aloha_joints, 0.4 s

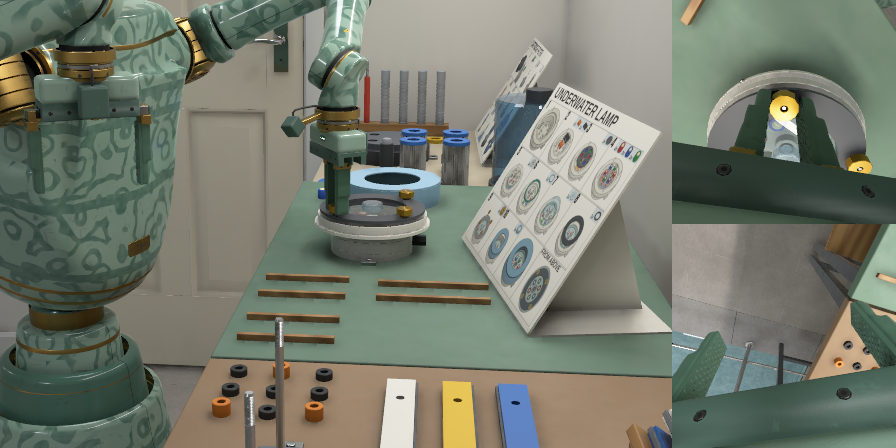R joints 125 83 -84 127 -127 144 -148, 358 -371 1037, -1 0 -100, 67 75 -1, 110. L joints 133 18 -125 105 134 -72 140, 478 78 909, 0 0 -100, -75 67 0, 24. Torso joints 232. Base. Camera 1089 -1316 1319, -39 88 -28, 91 40 0
[2.316, 0.312, -2.184, 1.835, 2.340, -1.250, 2.444, 0.22, 2.183, 1.454, -1.470, 2.217, -2.214, 2.510, -2.576, 1.00, 0.232, 0.000, 0.000, 0.000]

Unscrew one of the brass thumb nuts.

[2.314, 0.309, -2.180, 1.836, 2.340, -1.251, 2.441, 0.35, 2.182, 1.452, -1.469, 2.217, -2.213, 2.509, -2.574, 1.00, 0.232, 0.000, 0.000, 0.000]
